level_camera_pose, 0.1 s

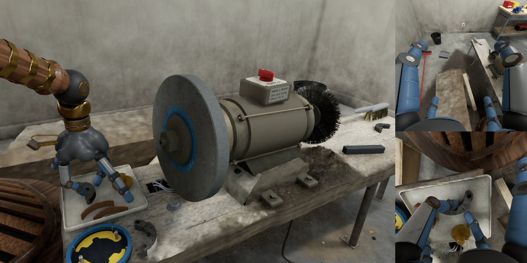R -289 470 597, 0 100 0, 48 0 88, 27, tips 0 -23 179, 144 0 159, 0 23 179, -144 0 159. L -446 -233 1182, 84 50 22, 53 -66 -53, 195, tips 0 110 179, 110 0 179, 0 -110 179, -110 0 179. Base. Camera 494, 1 44 90, 100 -2 0
R428618399500600500548500588027t500500500i500500500m500500500r500500500 L388442546584550522553434447195t500500500i500500500m500500500r500500500 B500500500

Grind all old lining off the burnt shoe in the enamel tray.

R427618399500600500538500593027i502500498m500499500r498500499
